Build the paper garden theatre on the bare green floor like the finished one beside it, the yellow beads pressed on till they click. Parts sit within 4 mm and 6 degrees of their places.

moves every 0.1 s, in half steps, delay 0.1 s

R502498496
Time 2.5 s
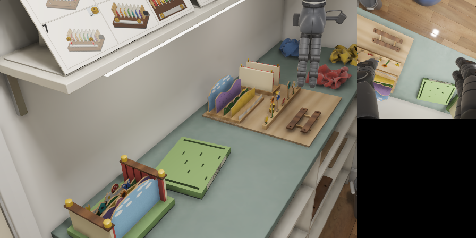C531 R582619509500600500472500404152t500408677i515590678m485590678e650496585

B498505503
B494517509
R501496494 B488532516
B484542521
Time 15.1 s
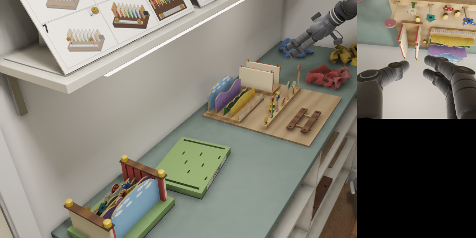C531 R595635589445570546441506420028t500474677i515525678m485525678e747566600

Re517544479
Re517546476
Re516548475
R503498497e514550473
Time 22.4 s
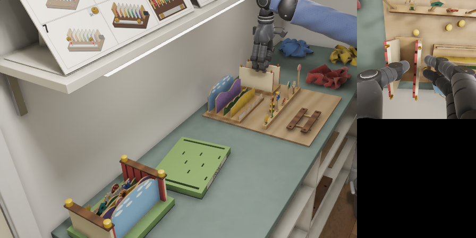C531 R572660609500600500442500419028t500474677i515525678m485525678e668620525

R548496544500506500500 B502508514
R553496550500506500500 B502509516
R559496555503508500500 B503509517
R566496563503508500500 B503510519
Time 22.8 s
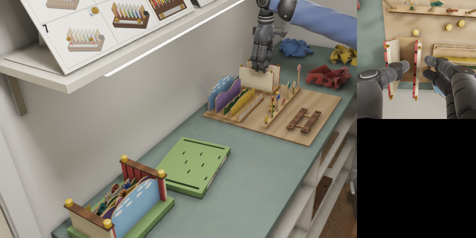C531 R572660609500600499442499419028t500474677i515525678m485525678e666620522

R569498567500508500500 B503511520
R574496569500508500500 B503512521
R579494573502510499500 B503512523
R580494574502510499500 B503513524
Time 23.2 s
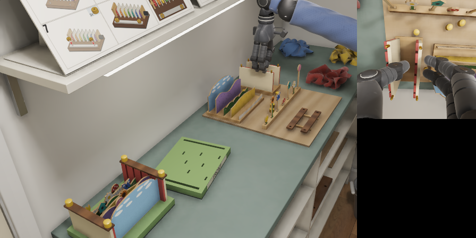C531 R572660610499600500441499419028t500474677i515525678m485525678e663621518

R584496579502510499500 B504513524
R586496582500510500500 B504514524
R584496582500510500500 B504514525
R584496579502510499500 B504514525
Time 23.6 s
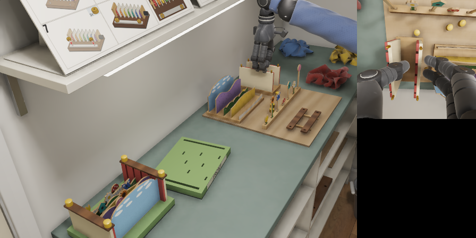C531 R572660610499600500441499419028t500474677i515525678m485525678e660621516

R584496579502510499500 B504513525
R584496579502510499500 B503513524
R581496579502508499500 B503513523
R580496574502508499500 B503513523
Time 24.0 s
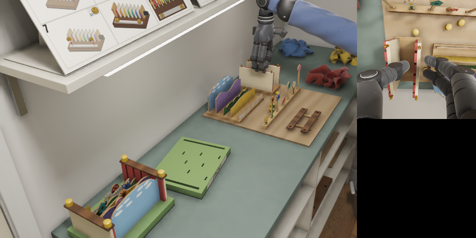C531 R572660610500600500441500419028t500474677i515525678m485525678e656620512

R574494569500508500500 B503511522
R570496565500508500500 B503511521
R566496563502508499500 B503510519
R561498556502508499500 B503510517
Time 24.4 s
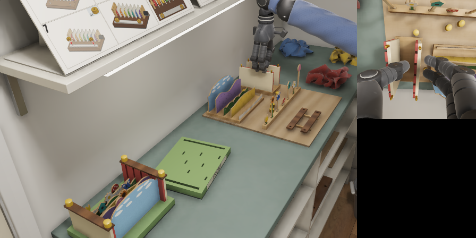C531 R572660610500600499442499419028t500474677i515525678m485525678e652618509

R554496551 B503509516
R548494544501506502500 B502508514
R542496536 B502506512
R535496531502504499500 B501505510
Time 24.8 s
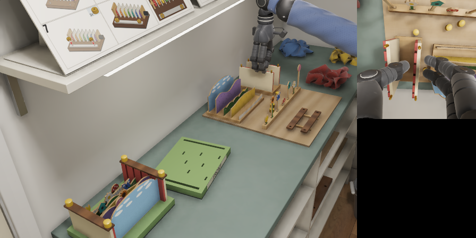C531 R571660609500600500442500419028t500474677i515525678m485525678e650617507

R526496526502504499500 B501504508
R518496516 B501503505
R513496507 B501502503
R507496502500500500500
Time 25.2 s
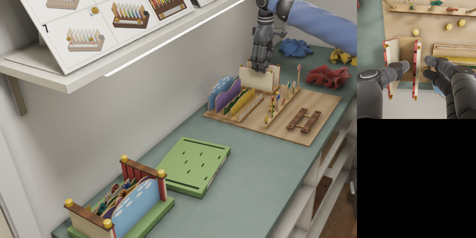C531 R571660609500600500442500419028t500474677i515525678m485525678e649617506

hold
hold
hold
R503508497
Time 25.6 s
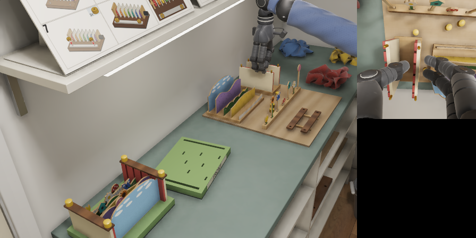C531 R571660609500600500442500419028t500474677i515525678m485525678e649616506

R503520500500498500500
R503526500
R503522500
R503514497
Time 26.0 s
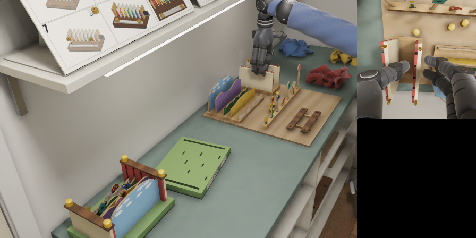C531 R571665610500600500442500418028t500474677i515525678m485525678e650617506

hold
hold
Rt500505500i500495500m500495500
Ri500494500m500494500
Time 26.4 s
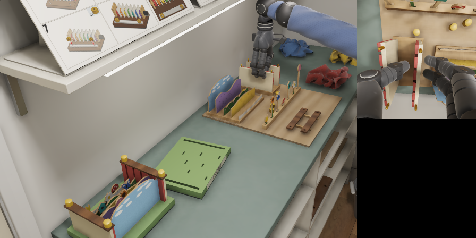C531 R572666609500600500442500418028t500474677i515525678m485525678e650617506

Rt500505500
Rt500505500i500494500m500494500
Rt500505500i500494500m500494500
Rt500505500i500494500m500494500
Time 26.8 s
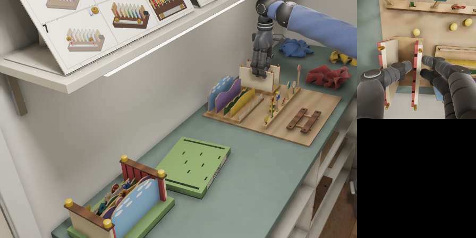C531 R572666610500600500442500418015t500481677i515518679m485518679e650617506

Rt500505500i500499499m500499499
Rt500503498i500496498m500496498
Rt500508496i500492497m500492497
Rt500513494i500488495m500488495
Rt500514494i500487495m500487495
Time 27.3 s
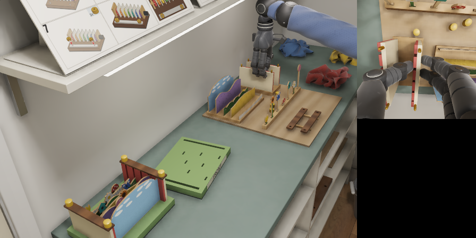C531 R572666609500600500442500418010t500484676i515516678m485516678e650617506

hold
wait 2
R502482499
R503468497
R503458495501500502500
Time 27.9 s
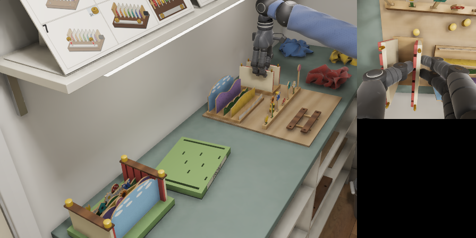C531 R571665609500600500442500418009t500484676i515515678m485515678e650617506

R506460485507502505500
R510462464516504513500
R512466442525506521500
R508464414530506527500
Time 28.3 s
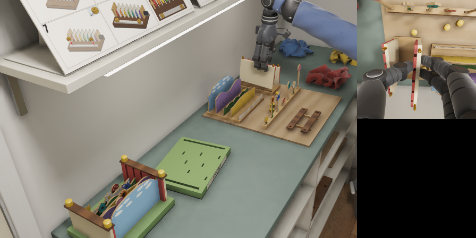C531 R572657605494600507441502419009t500484676i515515678m485515678e652621500

R499462396530506527500
R479462388521502519500
R461462390510500510500
R443468394503498503500
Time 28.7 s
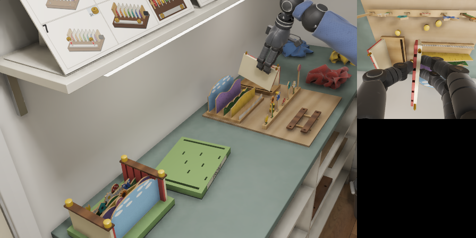C531 R570650584479594525438507422009t500484676i515515678m485515678e664636479

R437478396497496500500
R434490392496494498500
R434498392496494498500
R435506393496494498500
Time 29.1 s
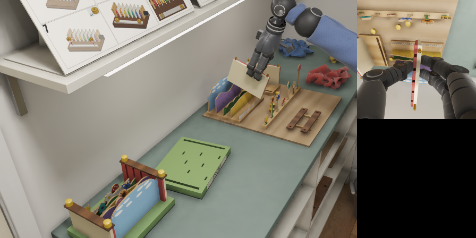C531 R555647560479595524440507420009t500484676i515515678m485515678e664639473

R435506393496494498500
R435506393496494501500
R436504395496494501500
R434500392496494498500
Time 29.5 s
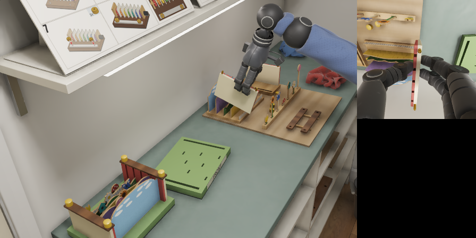C531 R542649541479595522443506418009t500484676i515515678m485515678e661639469

R435496393496494498500
R436496398496494498500
R435496396495494497500
R433498395495496497500
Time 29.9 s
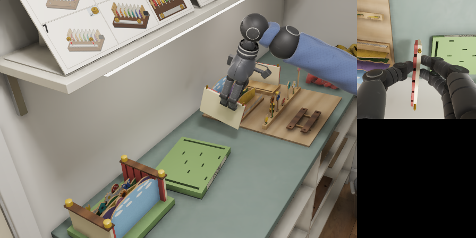C531 R528650519481596519447506416009t500484676i515515678m485515678e655637465

R435500393494496499500
R438506394496494501500
R438508394497494500500
R435510396496494498500
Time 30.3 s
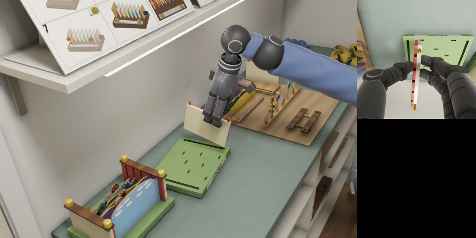C531 R512652494482597516450505414009t500484676i515515678m485515678e644633459

R430510400493494495500
R428508404489494493500
R428506414488494489500
R439508431488496489500
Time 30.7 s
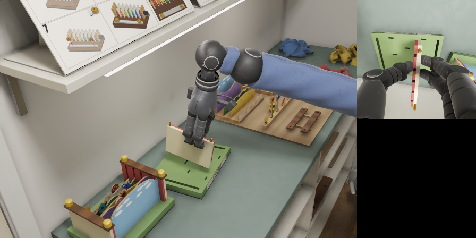C531 R499654477487599510453503412009t500484676i515515678m485515678e633629454

R454510449490498490500
R473518470493498495500
R487520484496498498500
R498514494
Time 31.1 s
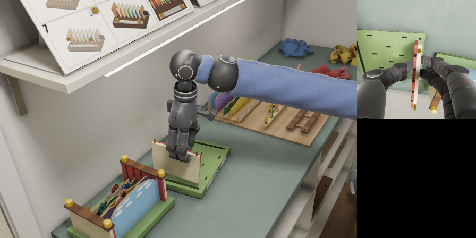C531 R490659467494600504455501411009t500484676i515515678m485515678e621621447

R500500497
hold
R504496499
hold
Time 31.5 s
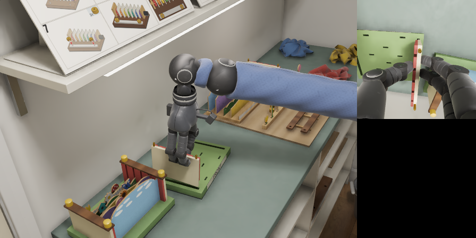C531 R490660467493600503455500411009t500484676i515515678m485515678e621620447

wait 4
R502498499501500502500
R500502500504498502500
R500506500504498502500
R502504499
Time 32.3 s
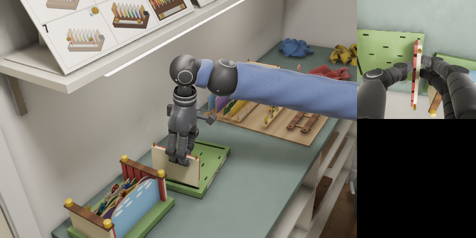C531 R489661467493600505456501410009t500484676i515515678m485515678e621621448

R503504497501500502500
R503504497
R506506498
R507504497
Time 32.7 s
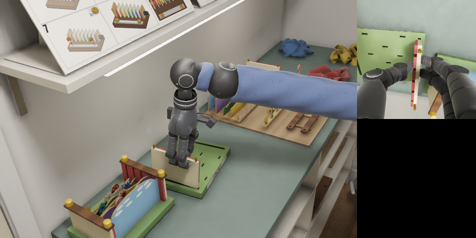C531 R489663467492600506456501410009t500484676i515515678m485515678e622622448

R507502497
R503500497497500497500
R500500500498500494500
R496500501497500493500
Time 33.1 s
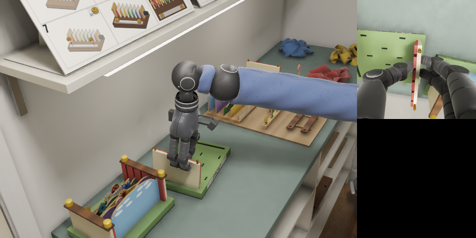C531 R490664467493600505456501410009t500484676i515515678m485515678e622622447

R494504502497500493500
R494504502498500494500
R498504501499500496500
R501502502
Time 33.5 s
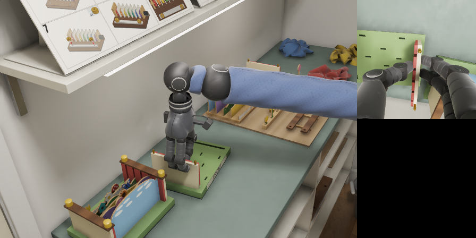C531 R489666467498600502456502410009t500484676i515515678m485515678e618618447

R503502500
hold
hold
hold
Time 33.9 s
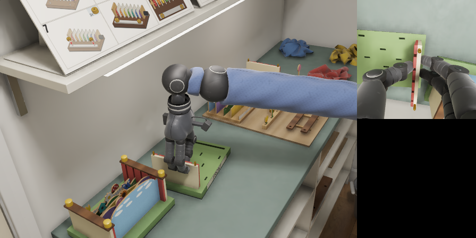C531 R488667468499600502456502410009t500484676i515515678m485515678e617618447

R502496499
Rt500512495i500490497m500490497
Rt500506498i500495499m500495499
Rt500499500i500501500m500501500
Rt500498500i500502500m500502500
Rt500497500i500503500m500503500
Rt500497500i500504500m500504500
Rt500497500
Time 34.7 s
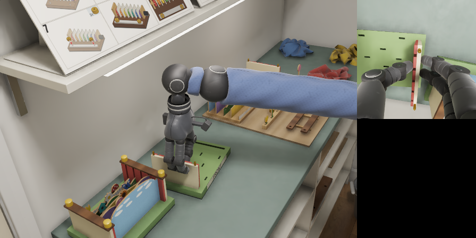C531 R488667468499600502456502410014t500481676i515518678m485518678e617618447

hold
hold
Rt500499500
R502496496
hold
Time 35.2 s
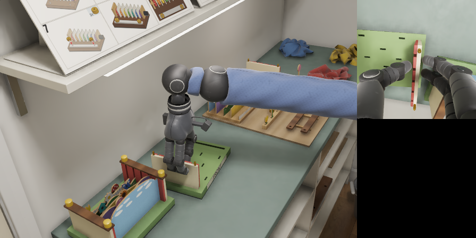C531 R488667468499600502456502410019t500478676i515521678m485520679e617618447

hold
hold
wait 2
R502478499
R502462499
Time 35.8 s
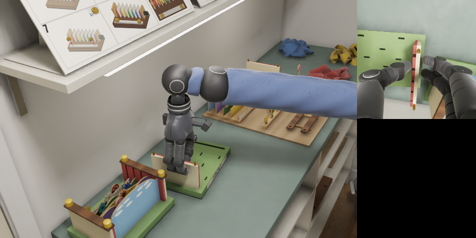C531 R488667467499600502456502410020t500478677i515521678m485520679e617618447

R505454503
R512460511498500501500
R519470531
R529484549496502501500t500496500i500504500m500504500
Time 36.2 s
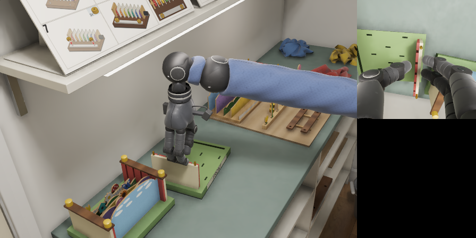C531 R489659469498600502456501410020t500478676i515521678m485520679e617617447

R542498574496504501500
R553508591496504501500
R561512602
R564512605498502501500
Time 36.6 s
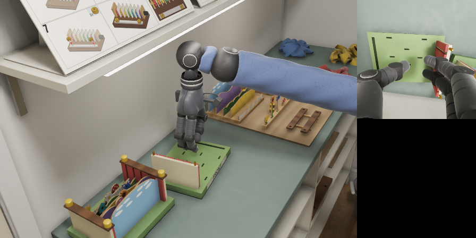C531 R500660488497600498454497411027t500474677i515524678m485524679e623622451

R567512605502504499500e533516548
R565508604e531512552
R565504604503502497500
R567500605503504497500
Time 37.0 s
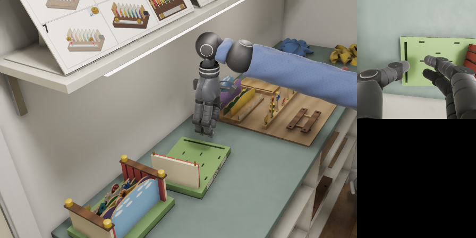C531 R511662508497600498452497412028t500474677i515524678m485524679e629625458

R567498605
R565496607502504499500
R565496607
R565496604503502497500
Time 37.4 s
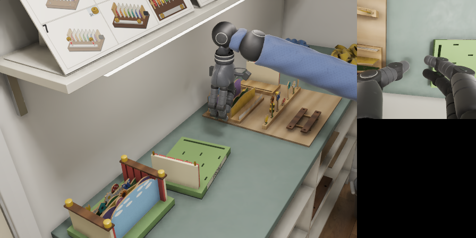C531 R525662531498600499450498413028t500474677i515524678m485524679e635627466

R567498605503504497500
R567498605503504497500
R564496605
R565492607502502499500
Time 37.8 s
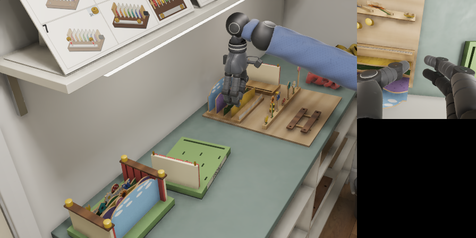C531 R538663553499600500448500414028t500474677i515524678m485524679e640627475

R568492607502504499500
R565492604503504497500
R565500604505504496500
R564506605505504496500
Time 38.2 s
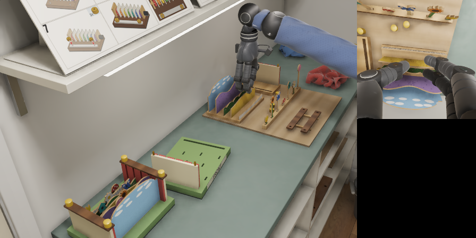C531 R552662576501600501446501416028t500474677i515524678m485524679e643625485

R567510605
R567504605503502497500
R565490604502504499500
R563474601501504502500
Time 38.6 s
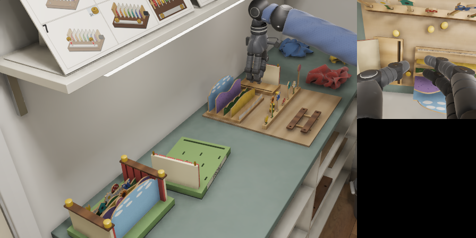C531 R565664598503600502444503417028t500474677i515524678m485524679e648621498

R561464595500502503500
R554466580498502504500
R543472563
R532482546498500501500
